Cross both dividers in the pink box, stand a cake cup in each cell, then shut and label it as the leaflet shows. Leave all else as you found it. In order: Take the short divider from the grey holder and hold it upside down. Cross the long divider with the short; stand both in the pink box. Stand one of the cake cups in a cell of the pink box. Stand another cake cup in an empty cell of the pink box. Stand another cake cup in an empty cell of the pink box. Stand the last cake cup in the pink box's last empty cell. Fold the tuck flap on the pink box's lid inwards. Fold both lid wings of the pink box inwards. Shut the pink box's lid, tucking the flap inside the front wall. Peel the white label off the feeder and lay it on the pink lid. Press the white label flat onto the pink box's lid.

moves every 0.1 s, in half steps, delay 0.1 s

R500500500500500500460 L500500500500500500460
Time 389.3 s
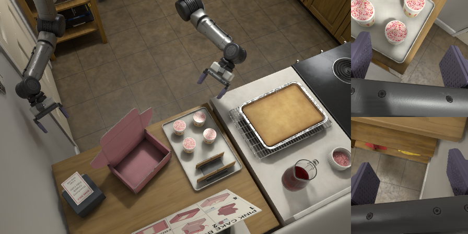C561 R373781394549568445430494429094e360745501 L532765425445564446425492566094e513737519

R531482507500496490460 L514506527494506495460
R578456515498492474460 L538514572483514488460
R612440524497486464500 L557522605481514485500
R620434524493484462460 L558522614486512488460
R616430522489480466460 L553522608495506494460
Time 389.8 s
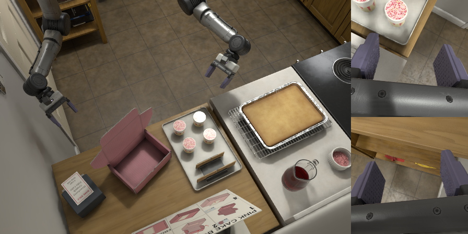C561 R390772398565556448435505424073e365745503 L540769441446563444431505572071e515738530

R617430523485476468462 L556524608504498499463
R616430522481474472500 L559524611514486499500
R613428518475472474500 L559526609520476497500
R613426518464468480500 L545520581518478497500
R610426518455466484500 L521510537
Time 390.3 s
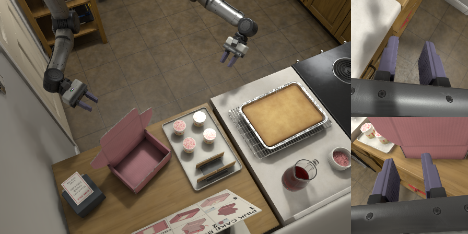C561 R421753403587528459456504410030e376746504 L556775469454569445424501565029e519737550

R602428514446468489500 L504502505503498500500
R594434513438470492500
R580442511431474496500e523500467
R566448507428478498500e520500467
R556454504426482499500
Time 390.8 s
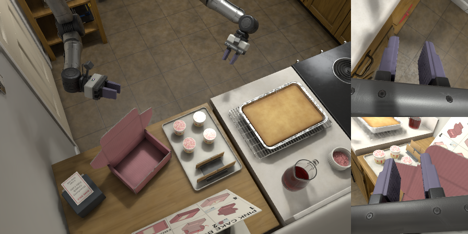C561 R445736406597504476480456413030e382746497 L557775472455571445423500563029e519736554

R550460502426484502500
R541464501426488502500
R534466499424490503500
R529472498424492503500
R523474497426494502500e505496468
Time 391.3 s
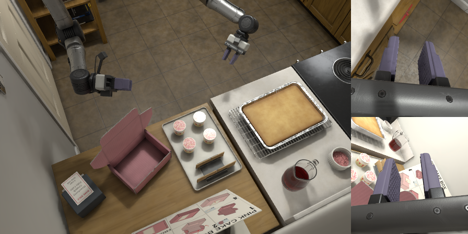C561 R457726406599494489491409459030e384746487 L557775472455571445423500563029e519736554

R520476497426494502500e505496471
R518478497424496503500
R515480493423496502500
R512482493424498500500
R509484493424498500500
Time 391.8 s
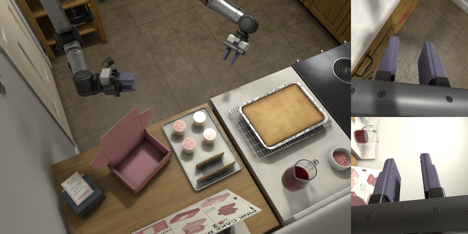C561 R462720405600493499493404526030e384745478 L557776472455570445423500563029e519736554

R507484492423498502500
R504486492423498502500
R501488492424498500500e496496475
R501488492424498500500
R501490492424500500500
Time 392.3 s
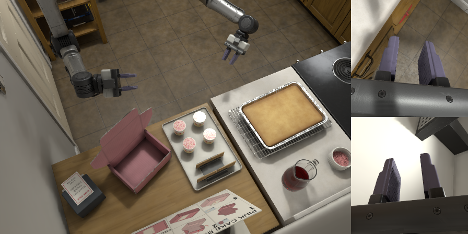C561 R464716403600495505494443582030e381743470 L557776472455570445423500563029e519736554

R498490491424500500500
R497490490424498500500
R498494491444498500500
R499498496474500500500
R501500502494500499500
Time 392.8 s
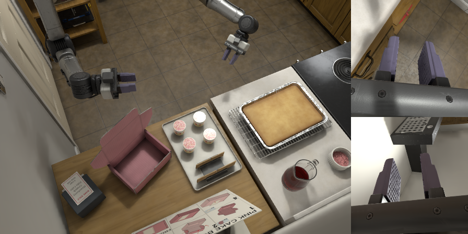C561 R463714401600500507493499600030e378742464 L557775471455570445423500563029e519736554

hold
hold
Le513492513
Le535476531
R500500500 L501498502e552462544
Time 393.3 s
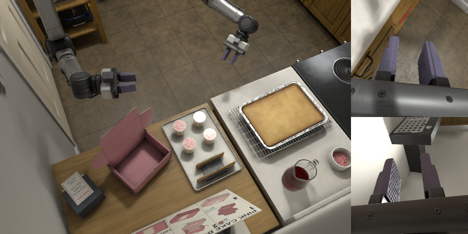C561 R463714401600500507493500600030e378742464 L557776471455570445423500563029e520736554

Le559454543
Le559452537
L500500500e558448529
Le557446521
Le555446515
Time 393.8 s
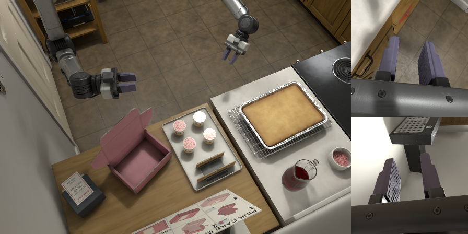C561 R463714401600500507493500600030e378742464 L557775472455571445423500563029e535724564

Le554446511
Le551446504
Le547446499
Le544448494
Le538452491
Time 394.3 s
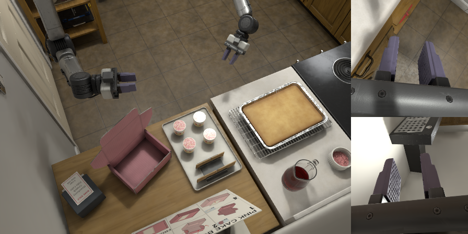C561 R463714401600500507493500600030e378742464 L557775471455571445423500563029e549710566

Le536454487
Le532456485
Le529460485
Le520470490
hold
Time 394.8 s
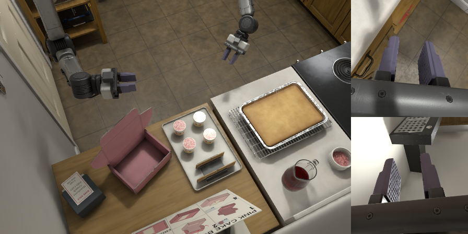C561 R463714401600499507493500600030e378742464 L557775472455571445423500563029e558698562

L498500501
hold
hold
hold
B505500495
B515500483
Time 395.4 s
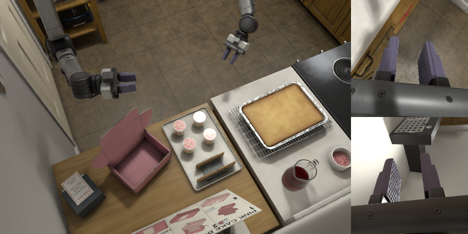C561 R463714401600500507493500600030e378742464 L557775472455570445423500563029e559696562

B529500467
B542500452
B552502440
B558505432
B561508428
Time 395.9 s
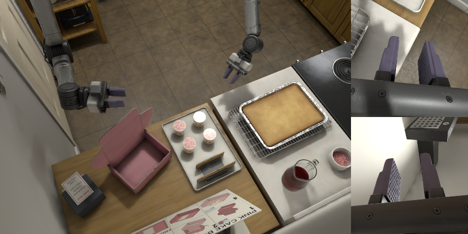C561 R453714381600500494506500600030e377742455 L555775439448570452432500573029e569696528

B561510428
B556513431
B549514438
B539513448
B528511461
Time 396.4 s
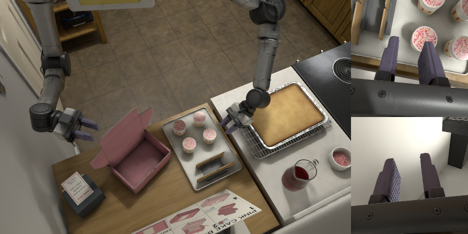C561 R433714351595499469531500595030e378742441 L546775381438571466453500588029e582696463

B516508476
hold
hold
hold
hold
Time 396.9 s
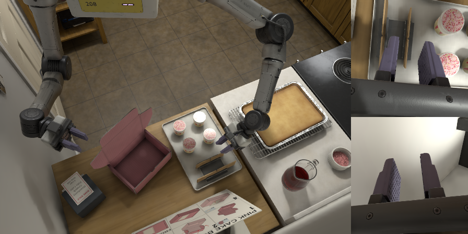C561 R426714344592500461539500592030e379742438 L541775365435571472460500592029e584696444

hold
hold
L502524503500498500500
L504548505500496500500
L502562506500496500500
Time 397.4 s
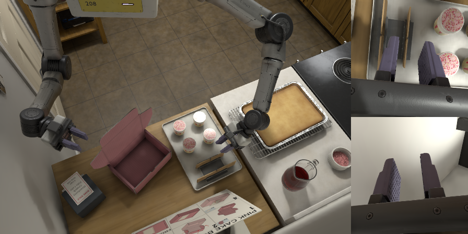C561 R426714344592499461539500592030e378742439 L542777365435571471459500591029e583697445

L505560504500496500500
L506560505500496500500
L505558506
L504552505499498498500
L503544500
